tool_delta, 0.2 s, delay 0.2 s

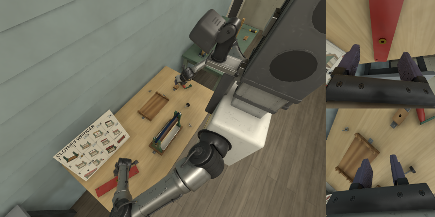R 167 973 867, -26 91 34, 95 18 25, 38. L -234 1113 177, -29 94 -17, 41 -4 -91, 78. Base. Camera 1203, 4 85 53, 100 -4 0

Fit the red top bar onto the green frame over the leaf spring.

R500500500 L488508524499500484500 B500500500
